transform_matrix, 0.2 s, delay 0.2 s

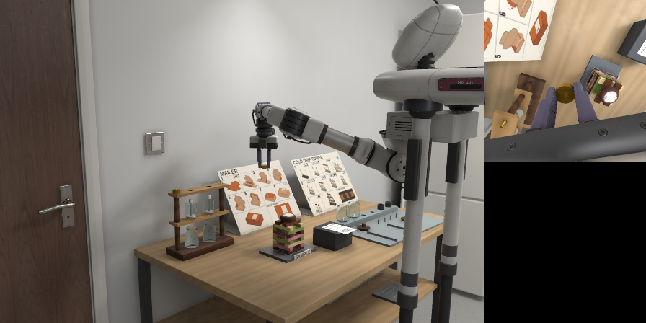R 805 22 1095, -1 -1 -100, -85 -53 1, 25. Base. Camera -399 1370 1419, 69 -70 -17, -71 -70 -1
matrix: 0.535 -0.845 -0.006 0.805 -0.845 -0.535 -0.006 0.022 0.002 0.008 -1.000 1.095; gripper: 0.025
base: 0.000 0.000 0.000

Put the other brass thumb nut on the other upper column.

matrix: 0.760 -0.650 -0.006 0.860 -0.650 -0.760 -0.002 0.109 -0.003 0.006 -1.000 1.101; gripper: 0.001
